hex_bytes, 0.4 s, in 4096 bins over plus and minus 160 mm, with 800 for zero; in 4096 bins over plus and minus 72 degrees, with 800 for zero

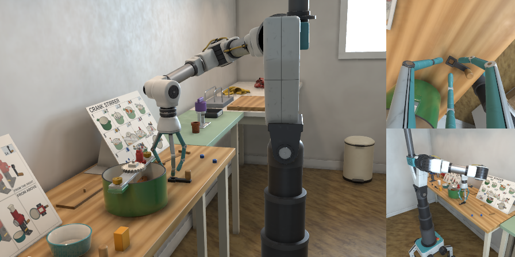R -98 500 1392, 0 100 0, 95 0 -32, 47, tips 0 -30 200, 26 15 199, -26 15 199. Base. Camera 542, -1 24 97, 100 4 0

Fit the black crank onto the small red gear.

80580C8FB800800800BB5800800800800800800800800800800800800
